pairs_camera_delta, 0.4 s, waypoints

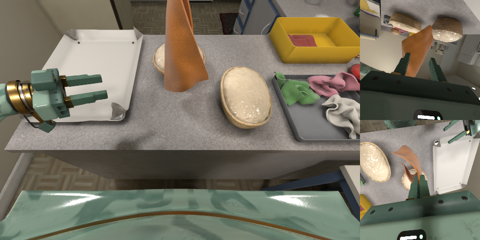R -9 -259 249, -19 49 85, -98 -2 -21, 3. L -200 -82 377, 86 -26 45, -46 -77 44, 49. Base. Head 0 60. Camera 498, 0 -50 -87

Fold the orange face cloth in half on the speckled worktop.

R: position x=-1 y=+1 z=+3 rotation rx=-1.0 ry=+2.3 rz=+1.7 grip=-3 | L: position x=+0 y=+0 z=+0 | base forward=+0 left=+0 turn_left=+0.0
